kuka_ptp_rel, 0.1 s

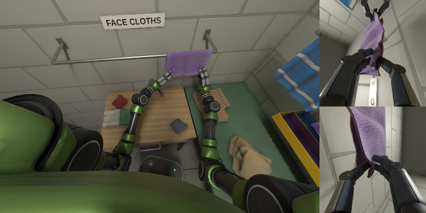R joints -1 6 93 98 -28 -104, 663 -98 1161, 49 42 77, -74 -27 62, 0, tips 0 -9 147, 12 7 148, -12 6 148. L joints -2 -6 117 38 -31 -77, 601 79 1155, 60 -67 43, 74 27 -62, 0, tips 0 8 147, 12 -6 148, -12 -4 147. Torso joints 648. Base. Head 14 60. Camera 98 16 1637, 48 12 -87, 24 -97 0

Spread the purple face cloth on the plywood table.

R: PTP_REL {A1 0.07, A2 -0.77, A3 0.40, A4 1.97, A5 0.32, A6 -2.15}
L: PTP_REL {A1 -0.11, A2 -0.64, A3 -0.01, A4 1.70, A5 0.87, A6 -1.80}
L: GRIP(0.4)
